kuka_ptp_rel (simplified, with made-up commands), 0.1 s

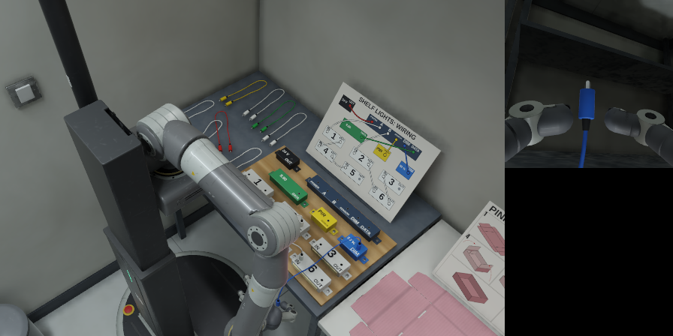R joints 84 89 -17 95 -78 -78 -79, 171 -346 706, 71 25 -65, -36 93 -3, 26, tips 0 -26 158, 30 125 157, 0 24 160, -30 123 159. Torso joints 908. Base. Camera -326 -817 2187, 41 50 -76, 77 -64 0

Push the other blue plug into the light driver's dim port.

PTP_REL {A1 0.00, A2 0.09, A3 0.02, A4 -0.09, A5 0.01, A6 0.02, A7 0.00}
GRIP(25.4)
SET_thumb({thumb_x 0.0, thumb_y 1.1, thumb_z -0.4})
SET_middle({middle_x 0.0, middle_y -2.1, middle_z -1.0})
SET_ring({ring_x 0.0, ring_y -1.1, ring_z 1.0})
